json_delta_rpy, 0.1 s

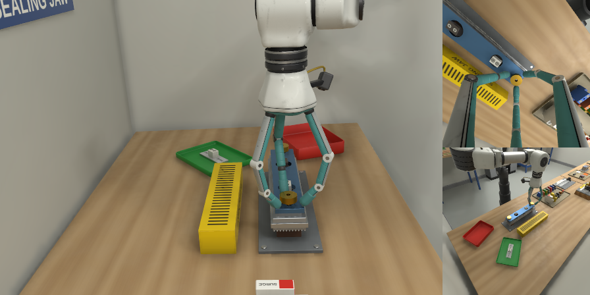R 505 -89 81, 0 0 -100, -23 97 0, 35, tips 0 -24 199, 21 12 200, -20 12 199. Base. Camera 508 583 429, 13 -92 -36, -99 -12 -7

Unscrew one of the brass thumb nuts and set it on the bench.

{"arm": {"position": {"x": -0.3, "y": -0.5, "z": 0.4}, "rotation": {"roll": -0.4, "pitch": 0.3, "yaw": -12.5}}}
